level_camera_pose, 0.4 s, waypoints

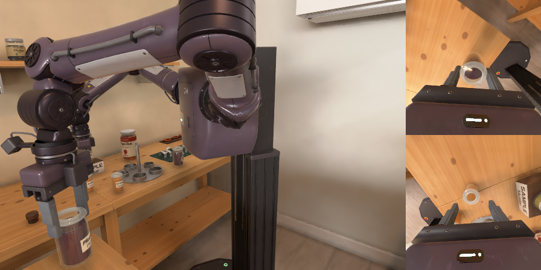R -511 372 1002, 1 100 0, -53 0 85, 72. L -257 261 411, 0 100 0, 27 -1 96, 59. Base. Camera 494, -1 25 97, 100 3 0
R372593500501600500447500585072 L436565353500600500527499596059 B500500500

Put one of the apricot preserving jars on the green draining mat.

R371596498500600500447500585072 L436565353500600500527500596050
